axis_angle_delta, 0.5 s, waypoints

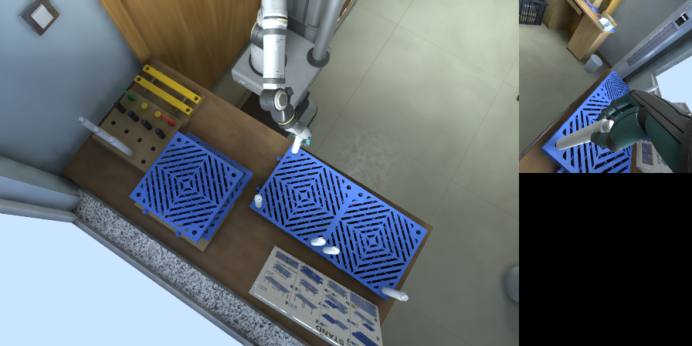R 302 285 203, 0 0 -100, 1 100 0, 17, tips 12 24 104, 18 52 105, 3 54 106. Base. Camera 675 377 1264, -18 -13 -98, -55 83 -1

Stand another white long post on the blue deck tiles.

position: -0.1 0.1 -1.4; gripper: 0.2; thumb: 0.1 1.9 -0.6; index: -0.1 -1.1 -0.4; middle: 0.1 -0.8 -0.3
base: 0.0 0.0 0.0
